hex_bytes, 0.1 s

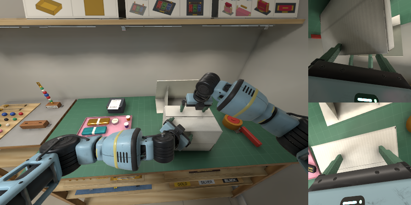R 210 415 459, 0 94 33, 100 0 -1, 110. L 130 435 351, 48 46 75, -70 -32 64, 104. Base. Camera 625, 0 62 78, 100 0 0

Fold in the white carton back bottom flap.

80180080C800800800000800800800800800800103800800800
